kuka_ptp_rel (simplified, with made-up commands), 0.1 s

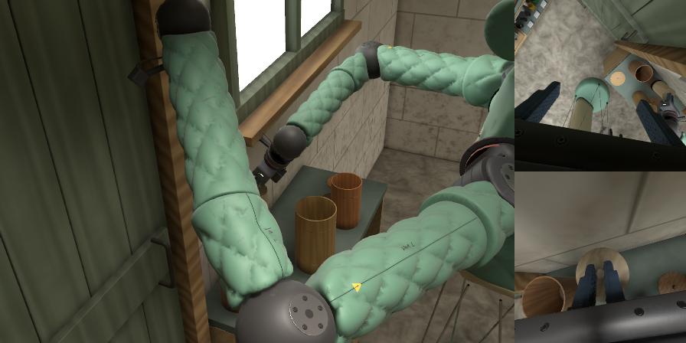R joints 81 29 -95 119 44 -87 92, 716 27 297, 56 0 -83, 0 -100 0, 13. L joints 123 74 -88 115 -66 116 -98, 565 459 717, 0 0 -100, 58 -81 0, 110. Torso joints 770. Camera 23 1156 1220, 43 -71 -55, -87 -49 -4

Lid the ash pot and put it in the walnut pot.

R: PTP_REL {A1 -0.27, A2 -0.03, A3 -0.14, A4 -0.13, A5 -0.34, A6 0.15, A7 0.04}
R: GRIP(0.0)
